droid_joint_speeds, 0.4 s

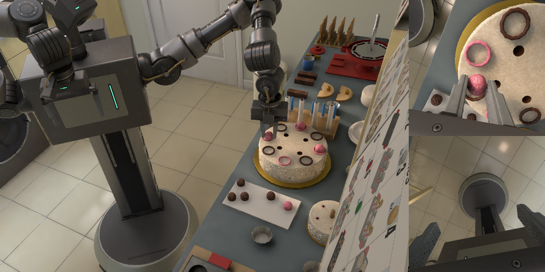R joints 155 5 -100 110 -54 58 -150, 317 1 1201, 0 0 -100, 0 -100 0, 110. L joints 5 117 -13 125 -68 17 98, 309 546 969, 1 0 -100, 43 90 0, 26. Torso joints 672. Base. Camera 1135 226 1758, -74 10 -66, 22 97 -10

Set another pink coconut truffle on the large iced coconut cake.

[0.00, 0.00, 0.00, 0.00, 0.00, 0.00, 0.00, 0.00, 0.23, -0.05, -0.41, 0.08, 0.09, -0.18, -0.07, 0.78, 0.001, 0.000, 0.000, 0.000]
